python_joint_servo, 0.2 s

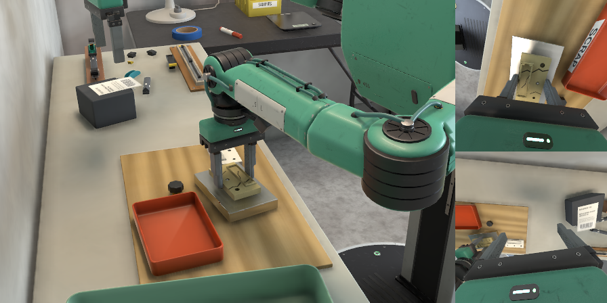R joints 112 45 -98 88 -75 98 -137, 631 -288 246, 0 0 -100, 0 -100 0, 110. L joints 83 19 -86 105 84 -93 -6, 505 -4 52, 0 1 -100, 100 -2 0, 55. Torso joints 511. Camera 940 818 604, -40 -78 -47, -88 47 -3
right.servo_j([1.955, 0.791, -1.710, 1.536, -1.307, 1.714, -2.396])
right.gripper.move(0.110)
left.servo_j([1.447, 0.333, -1.505, 1.829, 1.463, -1.632, -0.104])
left.gripper.move(0.055)
torso.move(0.511)

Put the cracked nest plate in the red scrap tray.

right.servo_j([1.955, 0.792, -1.710, 1.538, -1.308, 1.713, -2.395])
left.servo_j([1.468, 0.332, -1.499, 1.834, 1.485, -1.640, -0.098])
left.gripper.move(0.044)
